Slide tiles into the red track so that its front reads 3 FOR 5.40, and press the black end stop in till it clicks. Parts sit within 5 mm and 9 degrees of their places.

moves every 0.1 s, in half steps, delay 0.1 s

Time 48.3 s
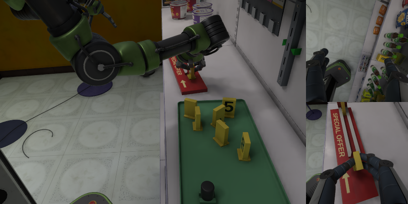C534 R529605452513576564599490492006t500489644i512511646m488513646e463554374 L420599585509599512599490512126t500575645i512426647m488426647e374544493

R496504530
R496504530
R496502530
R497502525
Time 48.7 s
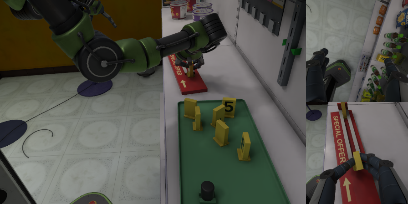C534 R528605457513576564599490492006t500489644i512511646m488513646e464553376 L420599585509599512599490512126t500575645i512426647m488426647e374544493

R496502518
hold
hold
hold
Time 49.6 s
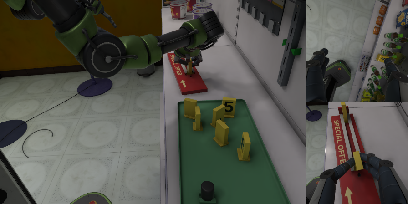C534 R527605464513576564599490492006t500489644i512511646m488513646e466552380 L420599585509599512599490512126t500575645i512426647m488426647e374544493

R489502597
R488502605
R488502607
R489502606
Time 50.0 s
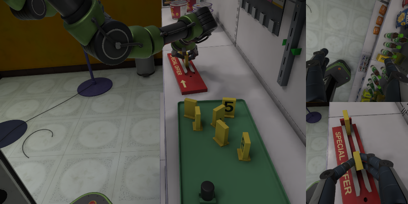C534 R526605481513576564599490491006t500489644i512511646m488513646e470547389 L420599585509599512599490512126t500575645i512426647m488426647e374544493

R489502597t500526486i500473484
R489502583
R492502564
R494502542t500520490i500479489m500482492
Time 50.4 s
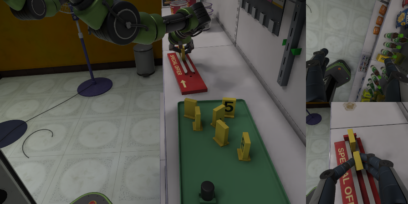C534 R524605496513576563599490491006t500489644i512511646m488513646e475540400 L420599585509599512599490512126t500575645i512426647m488426647e374544493

R496502524t500507497i500493497m500494498
Rt500499500i500501500m500501500
Rt500498500i500502500m500502500
Rt500497500i500503500m500503500
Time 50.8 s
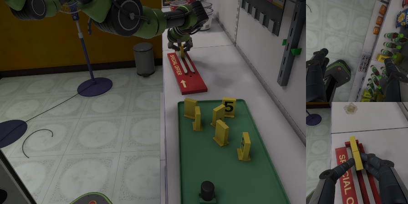C534 R524605499513576564599490491011t500487644i512514646m488516646e475538402 L420599585509599512599490512126t500575645i512426647m488426647e374544493

Rt500496500i500503500m500504500
Rt500491500i500507500m500507500
Rt500492500m500505500
Rt500495501
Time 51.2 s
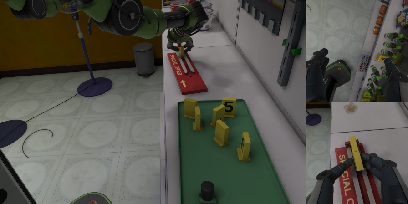C534 R524605500513576563599490491023t500480644i512519646m488521646e475538402 L420599586509599512599490512126t500575645i512426647m488426647e374544493

Rt500498501
Ri500501501
hold
hold
hold
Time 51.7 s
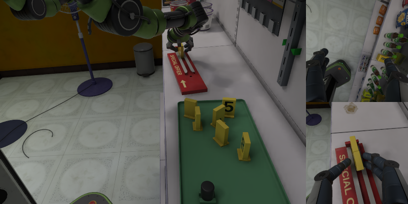C534 R524605500513576563599490491027t500478645i512522647m488522646e475538402 L420599586509599512599490512126t500575645i512426647m488426647e374544493

hold
hold
R500496494
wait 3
R499478496t500497500i500503499m500503500
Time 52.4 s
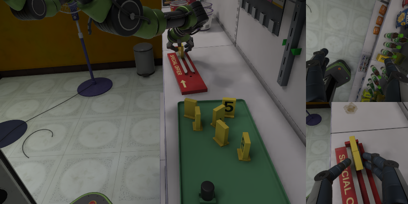C534 R524605499513576563599490491027t500478645i512522647m488522646e475538402 L420599585509599512599490512126t500575645i512426647m488426647e374544493

R499458493499502501500
R502438473497510503500i500503500
R503432446494520506500
R508444414489530508500
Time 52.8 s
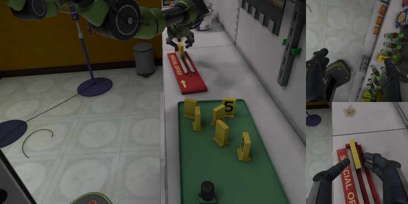C534 R525597496515577561599491487032t500475645i512525647m488524646e472542398 L420599586509599512599490512126t500575645i512426647m488426647e374544493

R511466388486538511500
R512484378486542514500
R512492378486544514500
R512494384487544513500
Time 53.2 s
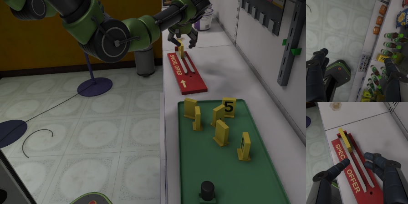C534 R527592477523583550594496465033t500475645i512525647m488525646e465550386 L420599585509599512599490512126t500575645i512426647m488426647e374544493

R511496388486544511500
R511496391484546513500
R509496393484546513500
R511496394486546514500
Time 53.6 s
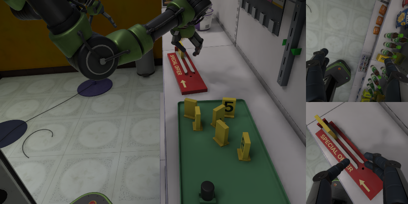C534 R529592459528589536581498442033t500475645i512525647m488525646e459555377 L420599585509599512599490512126t500575645i512426647m488426647e374544493

R512496393486544514500
R512494393484544513500
R512496393484544513500
R512496393484544513500
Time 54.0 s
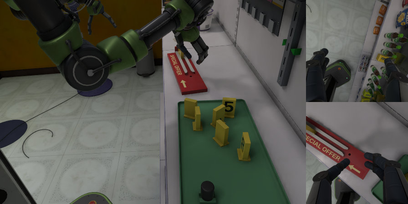C534 R531591441528594521564498423033t500475645i512525647m488525646e454557371 L420599585509599512599490512126t500575645i512426647m488426647e374544493

R514496391484544513500
R514496386484544513500
R515496381484544513500
R515494379484544513500
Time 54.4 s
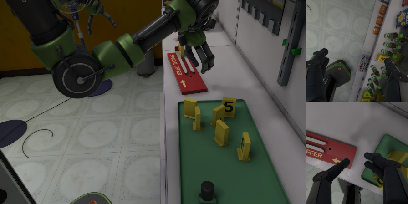C534 R534591422525597506543495410033t500475645i512525647m488525646e452558367 L420599585509599512599490512126t500575645i512426647m488426647e374544493

R514496380487540513500
R511496400489532508500
R509498424491522506500
R503498455494514503500
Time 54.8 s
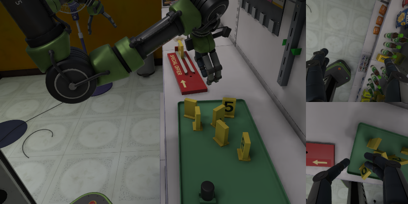C534 R536591404519598495524491403033t500475645i512525647m488525646e451559364 L420599585509599512599490512126t500575645i512426647m488426647e374544493

hold
R499498493499502501500
hold
hold
